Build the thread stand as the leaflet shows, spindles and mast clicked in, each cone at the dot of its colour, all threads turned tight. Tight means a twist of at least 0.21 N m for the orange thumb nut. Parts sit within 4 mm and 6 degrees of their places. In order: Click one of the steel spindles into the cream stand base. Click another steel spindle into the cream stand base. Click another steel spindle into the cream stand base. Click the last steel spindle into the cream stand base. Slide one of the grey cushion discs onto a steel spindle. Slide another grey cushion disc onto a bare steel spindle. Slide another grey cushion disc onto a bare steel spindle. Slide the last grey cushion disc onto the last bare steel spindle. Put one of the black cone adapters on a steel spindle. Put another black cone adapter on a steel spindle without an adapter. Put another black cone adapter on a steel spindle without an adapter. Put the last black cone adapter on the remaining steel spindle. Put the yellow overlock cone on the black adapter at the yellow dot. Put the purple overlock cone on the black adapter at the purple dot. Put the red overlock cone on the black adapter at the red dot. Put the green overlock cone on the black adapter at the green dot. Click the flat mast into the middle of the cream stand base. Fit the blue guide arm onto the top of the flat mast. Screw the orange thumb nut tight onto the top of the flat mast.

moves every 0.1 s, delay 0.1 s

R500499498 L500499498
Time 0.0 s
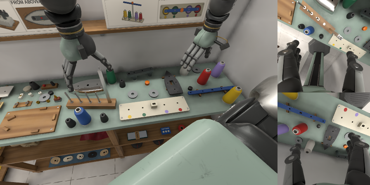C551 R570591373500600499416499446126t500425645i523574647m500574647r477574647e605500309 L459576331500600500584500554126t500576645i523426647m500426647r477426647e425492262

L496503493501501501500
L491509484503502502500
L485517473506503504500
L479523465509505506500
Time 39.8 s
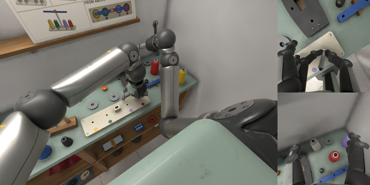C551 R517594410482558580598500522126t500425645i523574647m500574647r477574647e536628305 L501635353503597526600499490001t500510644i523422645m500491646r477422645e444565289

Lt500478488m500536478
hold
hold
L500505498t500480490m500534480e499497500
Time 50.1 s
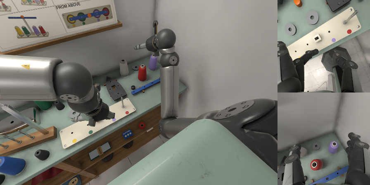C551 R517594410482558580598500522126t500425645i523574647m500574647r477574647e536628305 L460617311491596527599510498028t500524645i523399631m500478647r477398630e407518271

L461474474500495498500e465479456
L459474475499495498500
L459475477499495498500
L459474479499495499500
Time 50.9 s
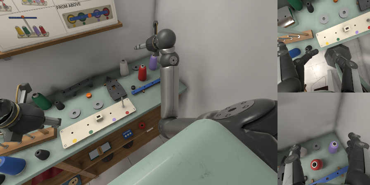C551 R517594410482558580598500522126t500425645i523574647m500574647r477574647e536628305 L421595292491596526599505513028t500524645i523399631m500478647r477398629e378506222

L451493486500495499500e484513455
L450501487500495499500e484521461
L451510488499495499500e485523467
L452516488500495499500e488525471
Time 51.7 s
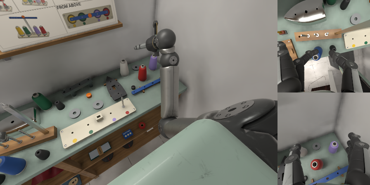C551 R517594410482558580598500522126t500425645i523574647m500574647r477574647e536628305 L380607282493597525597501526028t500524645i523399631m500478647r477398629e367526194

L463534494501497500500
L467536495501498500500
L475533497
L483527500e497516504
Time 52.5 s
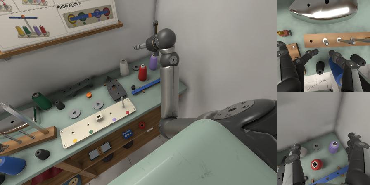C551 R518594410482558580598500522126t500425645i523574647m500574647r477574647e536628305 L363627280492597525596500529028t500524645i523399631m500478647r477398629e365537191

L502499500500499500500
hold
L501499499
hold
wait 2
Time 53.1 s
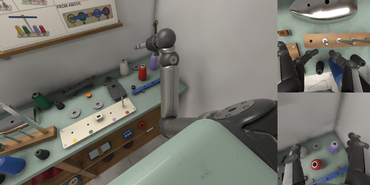C551 R517594410482558580598500522126t500425645i523574647m500574647r477574647e536628305 L363627280492597525596500530028t500524645i523399631m500478647r477398629e365537191

hold
L502499500
hold
hold
L501499500
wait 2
L499505506t500497500i500498498m500504499
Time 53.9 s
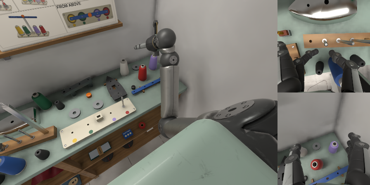C551 R517594410482558580598500522126t500425645i523574647m500574647r477574647e536628305 L363627281492597525596500530028t500524645i523399631m500478647r477398629e365537192

L497510511m500506498r500500501
L496513514t500492498i500501500m500514496r500503503
L497512514t500499500i500498498m500501500r500499500
L498507510t500496499m500504499r500501500
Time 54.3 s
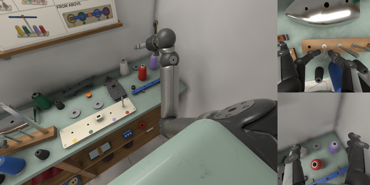C551 R517594410482558580598500522126t500425645i523574647m500574647r477574647e536628305 L361632286492597524596500530014t500519644i523402633m500487645r477398630e364537198

L499503505t500501501m500495502r500499499
Lr500498498
Lt500502501i500496496r500497498
Lr500496497
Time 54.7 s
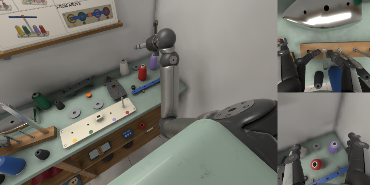C551 R518594410482558580598500522126t500425645i523574647m500574647r477574647e536628305 L361633288492597525596500530018t500519645i523401632m500483646r477400631e364538200

Lm500499500r500498498
hold
hold
L502500498t500497500i500496497m500503500r500499499
L502501498t500495500m500505500
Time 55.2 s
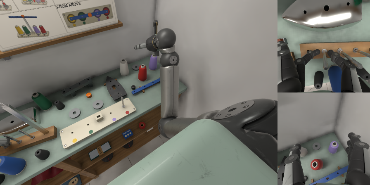C551 R517594410482558580598500522126t500425645i523574647m500574647r477574647e536628305 L361633288492597525596500530020t500520645i523401632m500482646r477399631e364538200

L502501498
Lt500495500m500505500
Lt500495500m500505500
Lt500495500m500505500
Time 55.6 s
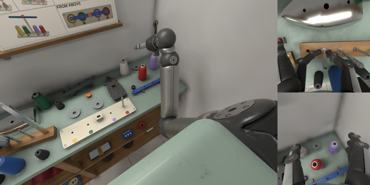C551 R517594410482558580598500522126t500425645i523574647m500574647r477574647e536628305 L361634287492597525596500530011t500515645i523398629m500487646r477399631e364538200

Lt500495500m500505500
Lt500499500m500501500
Lt500495497i500502502m500508496r500499499
Lt500491495i500505504m500515492r500503502
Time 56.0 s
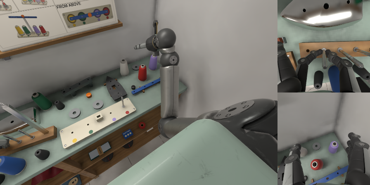C551 R517594410482558580598500522126t500425645i523574647m500574647r477574647e536628305 L361634287492597525596500530005t500512645i523397629m500490647r477399631e364538200

Lt500488494i500506505m500519490r500506505
Li500506505m500518491r500507505
L501497500i500506505r500505504
L501491499i500506505r500503502
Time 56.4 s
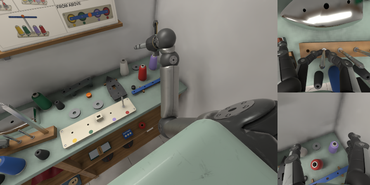C551 R517594410482558580598500522126t500425645i523574647m500574647r477574647e536628305 L361634287492597525596500530002t500511644i523404634m500491646r477408638e364538200

L501484499i500507505r500501501
L502479499
L505476498
L511471496501499500500i500502501
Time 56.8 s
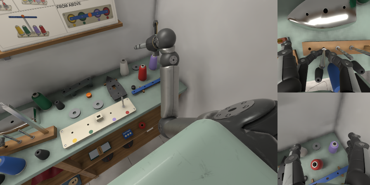C551 R518594410482558580598500522126t500425645i523574647m500574647r477574647e536628305 L362627287492597525596500530002t500511644i523411640m500491646r477411640e364536198

L519467494501498500500
L528466492502496500500i500503501r500501500
L536465492502494500500i500504502
L542468495503492500500i500505502r500501501e503484501
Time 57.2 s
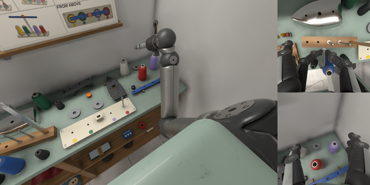C551 R518594410482558580598500522126t500425645i523574647m500574647r477574647e536628305 L371613285491596527594499534002t500511644i523414641m500491646r477412640e365533194

L548470500504490499500i500505503r500505503e504480510
L550475507504489499500i500505502r500505503e504478522
L550479515504489499500i500505502r500502501e506473534
L550484522504489498500i500503501r500501500e514463546
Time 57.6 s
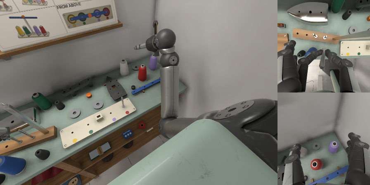C551 R517594410482558580598500522126t500425645i523574647m500574647r477574647e536628305 L391602286487594532588496548002t500511644i523420644m500491646r477416643e367526197

L548489526503488498500e518463553
L547493530502487498500i500501500r500502501e523470560
L547497533501487498500r500503502e527478565
L545502533500487498500e532483564
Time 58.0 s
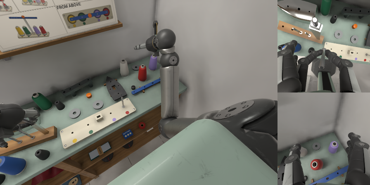C551 R517594410482558580598500522126t500425645i523574647m500574647r477574647e536628305 L411598298483593532578492563002t500511644i523423645m500491646r477417643e374511220

L545506533499487498500e540479560
L544509533499488498500r500500499e545485557
L543512531498488498500e544498555
L544518528496488498500
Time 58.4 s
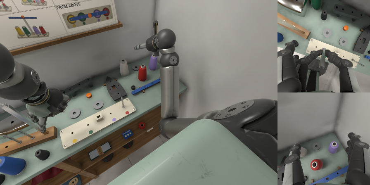C551 R517594410482558580598500522126t500425645i523574647m500574647r477574647e536628305 L430601313480594527564492576002t500511644i523423645m500491646r477420644e391503246

L544522525496488499500r500503501e549509549
L544526523496489499500e554508543
L542527520496490500500e550515538
L540531517497490500500e544525535
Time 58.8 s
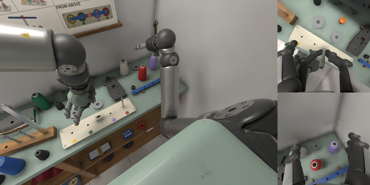C551 R517594410482558580598500522126t500425645i523574647m500574647r477574647e536628305 L449612324478596516550497587002t500511644i523423645m500491646r477421645e413506267

L538535515498491499500
L531533511499493499500
L523528506500495500500
L512518502500497500500
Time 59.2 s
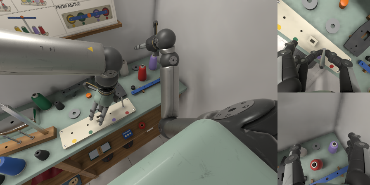C551 R517594410482558580598500522126t500425645i523574647m500574647r477574647e536628304 L464626330477597510538500592002t500511644i523423645m500491646r477422645e430518281

L504508500
L500502499
hold
hold
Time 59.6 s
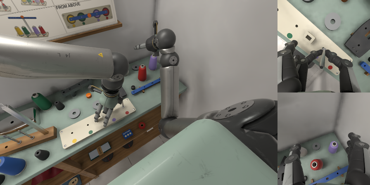C551 R517594410482558580598500522126t500425645i523574647m500574647r477574647e536628305 L466630330476597509537500593002t500511644i523423645m500491646r477422645e434522283

hold
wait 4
L499499498
hold
L499499498
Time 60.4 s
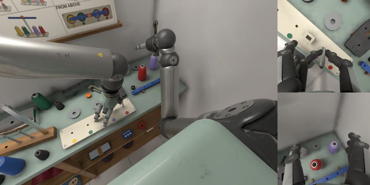C551 R517594410482558580598500522126t500425645i523574647m500574647r477574647e536628305 L466630330477597509537500593002t500511644i523423645m500491646r477422645e434522283

hold
hold
L500501499499499501500
L500502499498499501500
L500502498498500501500
